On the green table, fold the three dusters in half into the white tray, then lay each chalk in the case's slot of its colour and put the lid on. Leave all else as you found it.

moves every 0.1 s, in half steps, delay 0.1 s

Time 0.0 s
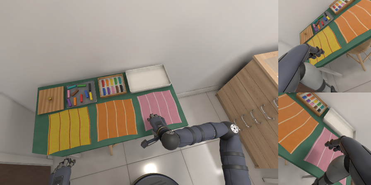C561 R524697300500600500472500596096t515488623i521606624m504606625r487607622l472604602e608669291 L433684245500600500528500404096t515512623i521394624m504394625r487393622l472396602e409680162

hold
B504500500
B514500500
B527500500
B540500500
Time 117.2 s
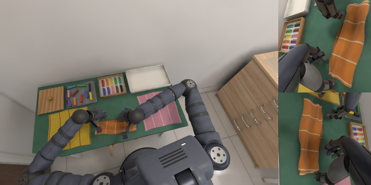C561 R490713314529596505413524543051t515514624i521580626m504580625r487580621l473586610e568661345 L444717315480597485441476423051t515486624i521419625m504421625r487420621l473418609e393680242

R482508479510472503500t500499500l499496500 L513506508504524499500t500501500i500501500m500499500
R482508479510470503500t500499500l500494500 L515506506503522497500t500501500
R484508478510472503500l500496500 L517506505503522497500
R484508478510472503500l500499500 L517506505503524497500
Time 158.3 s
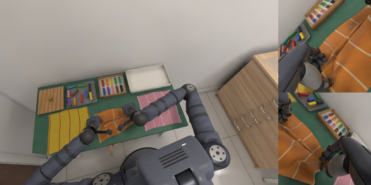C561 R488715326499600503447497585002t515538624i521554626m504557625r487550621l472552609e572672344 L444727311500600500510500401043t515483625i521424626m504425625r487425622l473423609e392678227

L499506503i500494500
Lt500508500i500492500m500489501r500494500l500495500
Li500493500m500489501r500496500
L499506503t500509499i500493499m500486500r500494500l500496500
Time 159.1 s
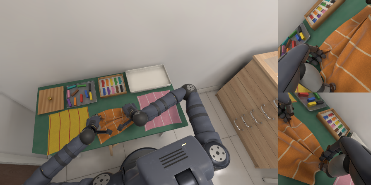C561 R488715326499600503447497585002t515538624i521554626m504557625r487550621l472552609e572672344 L444727312500600500510500401068t515495624i521411625m504414624r487416622l472414609e392678227

Lt501471497i500516499m500509500
Lt502465494i500519498m500511499
Lt502477495i500514498m500513499r500506500l500505500
Lt500492498i500509499m500512499r500510500l500510500
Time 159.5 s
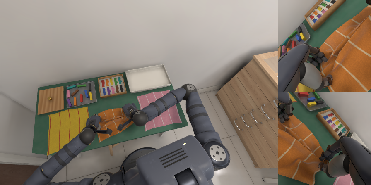C561 R488715326499600503447497585002t515538624i521554626m504557625r487550621l472552609e572672344 L444727312500600500510500401031t516469622i521426624m504419624r487420622l472418609e392678227

Lt499502501m500510500r500512500l500511500
Lt499506503i500501501r500509500l500509500
Lt499507503r500506500l500506500
Lt499506502i500499501m500504500r500504500l500504500
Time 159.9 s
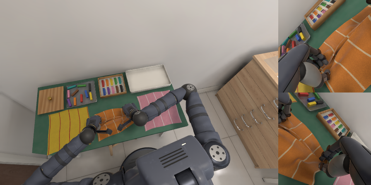C561 R488715326499600503447497585002t515538624i521554626m504557625r487550621l472552609e572672344 L444727312500600500510500401016t516463621i521435624m504430624r487432622l472430609e392678227

Lr500503500l500503500
Lt500504501
Lm500503500r500502500
Lt500503501
Li500498501l501501500
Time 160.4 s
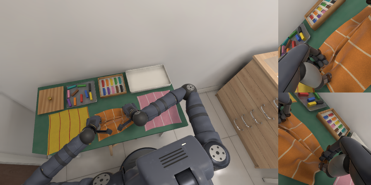C561 R488715326499600503447497585002t515538624i521554626m504557625r487550621l472552609e572672344 L444727312500600500510500401022t515470623i521434625m504432625r487437622l472435609e392678227

Lt500502501
Lt500505501i500495501m500499501r500496500l500497501
Lt500513501i500488501m500490501r500486500l500488501
Lt500519501i500482501m500485501r500482500l498479500
Lt500518500i500482500m500484500l500483499
Lt500515500i500484500m500485500r500489499l501490499
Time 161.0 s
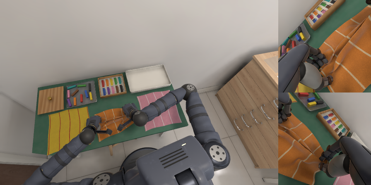C561 R488715326499600503447497585002t515538624i521554626m504557625r487550621l472552609e572672344 L444727312500600500510500401039t515480625i521427626m504426625r487425622l472423611e392678227

Lt500511499i500488499m500488500l501496499
Lt500508499i501490499m500491500r500496500
Lt500506499i501492499m500492500r500498500l500498500
Li500498500r500498500
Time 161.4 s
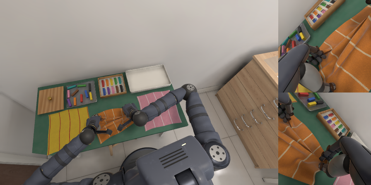C561 R488715326499600503447497585002t515538624i521554626m504557625r487550621l472552609e572672344 L444727312500600500510500401068t515495624i521411625m504414624r487414621l472413609e392678227

Lt500503500i500502501m500491501r500497500l500498500
Lt500498501i500504501
Lt500498501i500502501m500491501r500497500l500498499
L499498503
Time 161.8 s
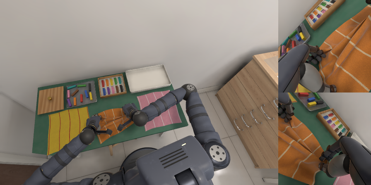C561 R488715326499600503447497585002t515538624i521554626m504557625r487550621l472552609e572672344 L444727312500600500510500401073t515499624i521409625m504411624r487412622l472411609e392678227

L499492503l500497499
L501484502i500499500m499495500r500501500l500497499
L502478499t500491500i500503500m500504500r500503500l499500500
L502480499t501480499i499509500m500510500l500502500
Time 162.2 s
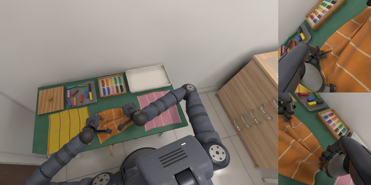C561 R488715326499600503447497585002t515538624i521554626m504557625r487550621l472552609e572672344 L444725312500600500510500401075t515497624i521410626m504403625r487410621l473409609e392678227

L502484499t500499500i500499500m500502500l500501500
L501490502t500505500i500499499m500505500
Lm500504500
hold
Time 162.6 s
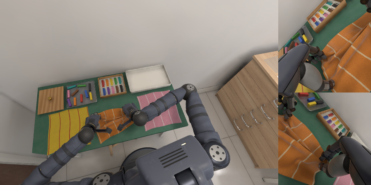C561 R488715326499600503447497585002t515538624i521554626m504557625r487550621l472552609e572672344 L444722312500600500510500401064t515490625i521412626m504408625r487413622l472411609e391677228

Lt500499500i500503500r500503500l500503500
Lt500498500
L500498500t500489500i500507501m500503500
Lt500499500i500502500m500501500
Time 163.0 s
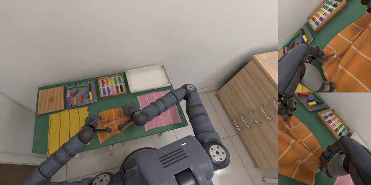C561 R488715326499600503447497585002t515538624i521554626m504557625r487550621l472552609e572672344 L444722312500600500510500401061t515491625i521416625m504413625r487415622l472414609e391677228

Li500499500m500502500
Lt500501500i500501500m500502500r500503500l500503500
Lt500496500i500503500m500501500
Lt500499500i500502500m500502500r500502500
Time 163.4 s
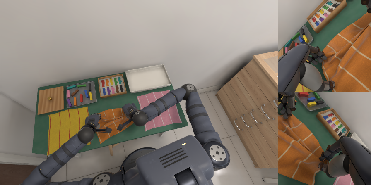C561 R488715326499600503447497585002t515538624i521554626m504557625r487550621l472552609e572672344 L444721312500600500510500401056t515489625i521418625m504416625r487417622l472416609e391677228

Lt500494500i500504500m500503500r500501500
Lt500499500i500503500r500503500l500503500
Li500501500m500501500r500504500
Lt500491499i500505500m500503500r500506500l500505500
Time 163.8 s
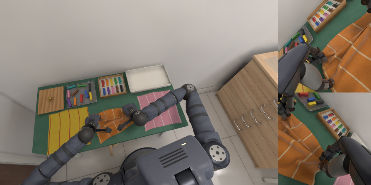C561 R488715326499600503447497585002t515538624i521554626m504557625r487550621l472552609e572672344 L444721312500600500510500401049t515484625i521422625m504419625r487420622l472418609e391677228

Lt500496500i500503500m500505500
Lt500498500m500505500
Lt500497500i500503500m500501500
Lt500499500m500502500r500502500l500503500
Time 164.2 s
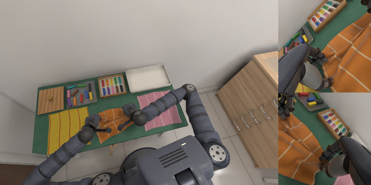C561 R488715326499600503447497585002t515538624i521554626m504557625r487550621l472552609e572672344 L444721312500600500510500401041t515480625i521425625m504424625r487425622l472422609e391677228

Lt500498500i500502500r500503500
Lt500490498i500505499m500505499
L500502500t499500500i500501500m500501500
Lt500494499i500505500m500502500r500503500l500504500
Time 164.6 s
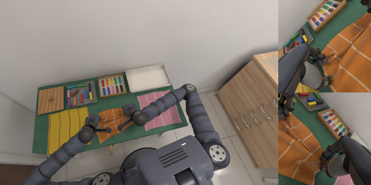C561 R488715326499600503447497585002t515538624i521554626m504557625r487550621l472552609e572672344 L444721312500600500510500401030t515474624i521430625m504427625r487427622l472425609e391677228

Lt500502501i500500501r500502500l500502500
Lt500498500i500501500r500503500l500503500
L502502499t501488497i500506498m500504499r500501500
Lt500499500i500503500m500502500r500502500l500503500
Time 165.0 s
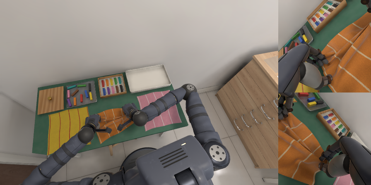C561 R488715326499600503447497585002t515538624i521554626m504557625r487550621l472552609e572672344 L444722312500600500510500401029t515473624i521431625m504428625r487430622l472428609e391677228

Lm500504501r500503500
Lm500504501
Lt500498500i500501500m500501500
Lt500501501i500499500m500502500
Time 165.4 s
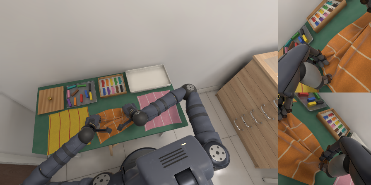C561 R488715326499600503447497585002t515538624i521554626m504557625r487550621l472552609e572672344 L444722312500600500510500401024t515472624i521434626m504433626r487433622l472430609e391677228

Li500499500m500501500
Lt500502500i500499500
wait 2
L496504508t500502500i500499500m500499500r500498500l500499500
L494510515
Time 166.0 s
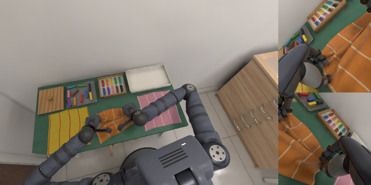C561 R488715326499600503447497585002t515538624i521554626m504557625r487550621l472552609e572672344 L444722312500600500510500401024t515473624i521433626m504434626r487433621l472430609e391677228

L494514515
L496514512m500499500
L498514507
L499514503
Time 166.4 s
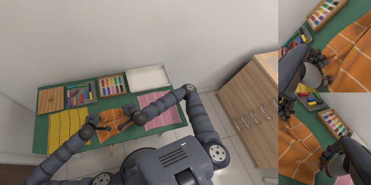C561 R488715326499600503447497585002t515538624i521554626m504557625r487550621l472552609e572672344 L443725315500600500510500401027t515474624i521433626m504432626r487431622l472430609e392680229

L500512500
L500510500
hold
Li500499500
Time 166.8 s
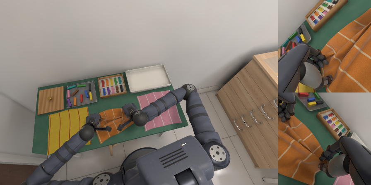C561 R488715326499600503447497585002t515538624i521554626m504557625r487550621l472552609e572672344 L443727316500600500510500401027t515475624i521433625m504433625r487431622l472430609e392680229

Lt500497500i500501500m500502500r500503500l501502500
Lt501490498i500505499r500507500l500506500
Lt502481495i500510498m500504499
Lt503475491i500513496m500507497l500505500
L501506497t501485495i500508498m500506499r500502500
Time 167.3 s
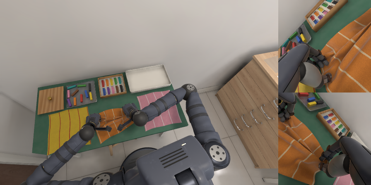C561 R488715326499600503447497585002t515538624i521554626m504557625r487550621l472552609e572672344 L443727316500600500510500401015t516466623i521438624m504434625r487437622l472435609e392680229

Lt501492497i500505498m500505499r500502500l500503500
Lt501493498i499507498m500504500r500503500
Lt501489496i499509497m500505499r500503500l500503500
Lt501487494i499511496m500505499r500503500
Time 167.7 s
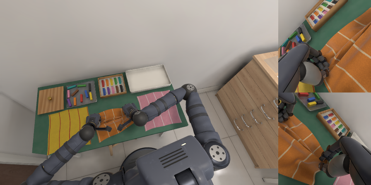C561 R488715326499600503447497585002t515538624i521554626m504557625r487550621l472552609e572672344 L443727316500600500510500401000t517454619i521442623m504440623r487440622l472438609e392681229

Lt502485493i500513496m500505499r500503500l501503500
Lt502484492i500514495m500505498
Li500514495r500502500l500503500
L499504498t502486493i499514494m500506498r500502500l500503500
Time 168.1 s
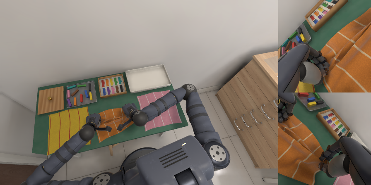C561 R488715326499600503447497585002t515538624i521554626m504557625r487550621l472552609e572672344 L443727316500600500510500401000t517451618i521443624m504443623r487444622l473441609e392680229

Li499515495r500502500
L501502497r500502500
Lr500502500l500501500
L501502497t502491497i498513495m501503500r500502500l500502500
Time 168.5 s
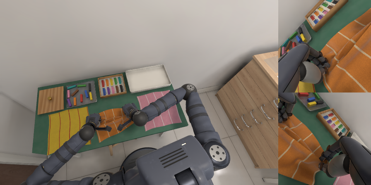C561 R488715326499600503447497585002t515538624i521554626m504557625r487550621l472552609e572672344 L443727316500600500511500401000t516448618i522444625m504447622r487446622l473444609e392680229

L501500497t502494498i498511495m501501500
Lt501496499i498510496m500501500r500502500l500502500
Lt501500500i498509497
L500500500t501502502i499507498m500500501
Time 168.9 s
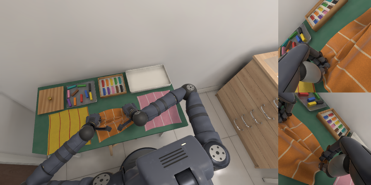C561 R488715326499600503447497585002t515538624i521554626m504557625r487550621l472552609e572672344 L443727315500600500510500401000t516448619i522444625m504447623r487448622l472447609e392680229

L500500500t501504502i499506498m500499501
Lt500505502i499506498
Lt500506503i499505499l500501500
Lt500508503i500504499m500498501
Li500503499
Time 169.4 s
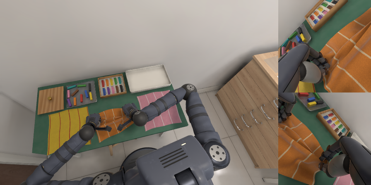C561 R488715326499600503447497585002t515538624i521554626m504557625r487550621l472552609e572672344 L443727315500600500510500401000t515451620i521444626m504447624r487449622l472448609e392680229

Lt500508503r500501500
Li499501500
Lt500505502
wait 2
L500496500t501504502r500499500l500499500
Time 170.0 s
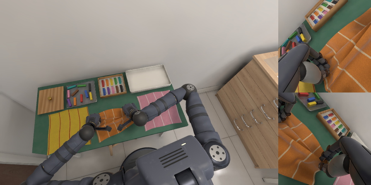C561 R488715326499600503447497585002t515538624i521554626m504557625r487550621l472552609e572672344 L443727315500600500510500401000t515457623i521446625m504445625r487450622l472448609e392680229

L500490500t501506502i500498500m500497501r500495500l500495501
L500486500t500507501i501495500m500495500r500493500l500493500
L500484500498500501500m500496500r500492500l500493500
L501486502487500498500t500506500i500494500m500495500r500492500l500492500
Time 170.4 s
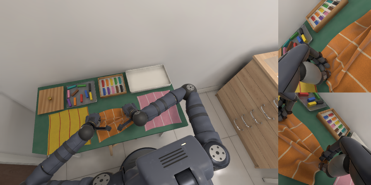C561 R488715326499600503447497585002t515538624i521554626m504557625r487550621l472552609e572672344 L443724315500600499510499401006t515464624i521443625m504442625r487445622l472443609e392680230

L499490503473500497500r500494500
L498492505474500498500t500506500i500494500m500495500r500493500l500493500
L499494504480500498500t500504500i500497500r500496500l500496500
L499496503487500498500t500506500i500494500m500494500r500494500l500494500e502500525
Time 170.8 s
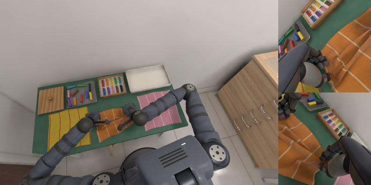C561 R488715326499600503447497585002t515538624i521554626m504557625r487550621l472552609e572672344 L442722316502599483510483402018t515470624i521436625m504437625r487436621l472434609e393682237

L499500503489500500500t500503500i500497500m500496500r500497500l500497500
L500502500491500499500t500506500i500494500m500494500r500494500l500494500
L500504500t500504500i500497500m500497500r500497500l500497500
L499506498498500501500t500507500i500494500m500494500r500494500l500494500
